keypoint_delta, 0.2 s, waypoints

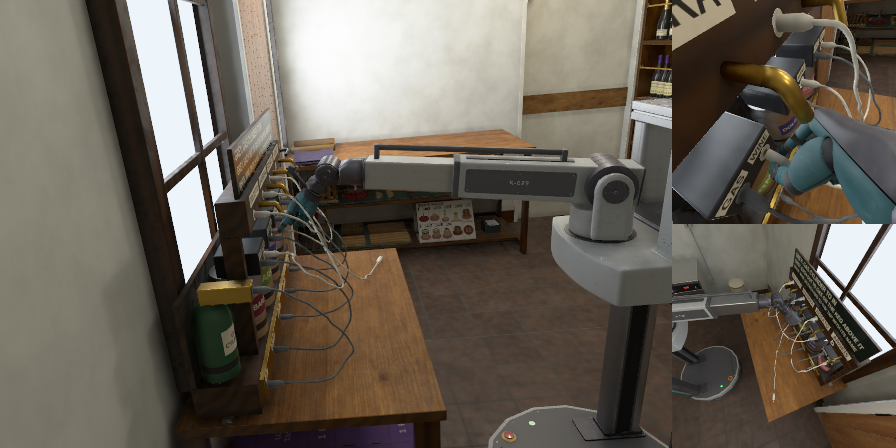R -199 496 1348, -61 70 -36, -16 33 93, 0, tips 18 36 122, 15 65 123, 7 33 70, -8 29 65, -18 31 57. Base. Camera 798, -3 34 94, 100 8 0

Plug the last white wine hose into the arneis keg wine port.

R511502497499499497498505513t498490500i499507500m500502505r500500503l500501504 B500500500
